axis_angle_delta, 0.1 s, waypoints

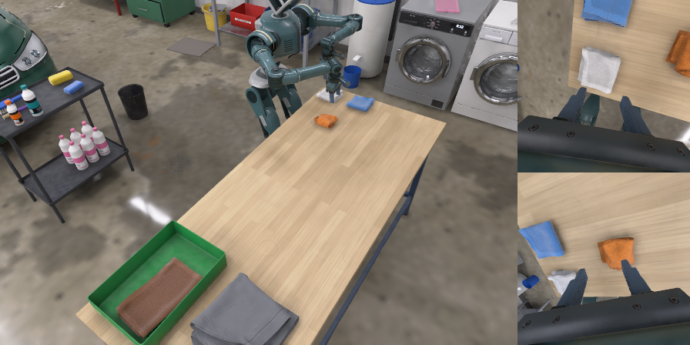R 491 -147 188, 0 21 -98, 2 -98 -21, 58. L 340 45 189, -1 20 -98, 0 -98 -20, 58. Base. Camera 1265 -1784 1350, -46 56 -69, 80 60 -4

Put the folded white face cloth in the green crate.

right position: -0.1 -0.1 0.0; rotation: 0.20 -0.06 -0.98 0.7
left position: 0.0 -0.1 0.0; rotation: -0.32 0.61 -0.73 0.4
base: 0.0 1.2 0.0
